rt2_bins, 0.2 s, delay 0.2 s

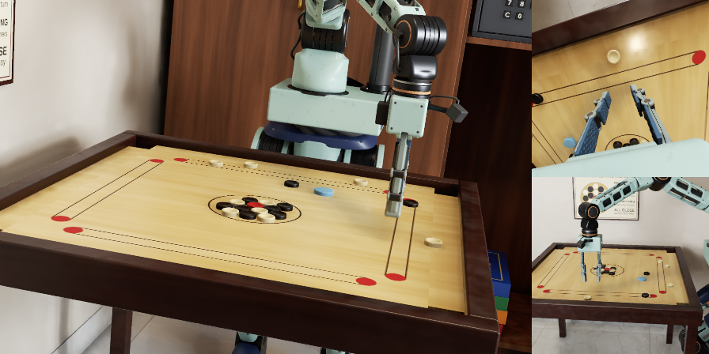R 617 237 66, -1 0 -100, 100 1 -1, 46. Base. Camera 1981 273 428, -95 -18 -25, -22 97 11

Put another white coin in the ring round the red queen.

0 128 148 124 128 128 128 171 128 128 128
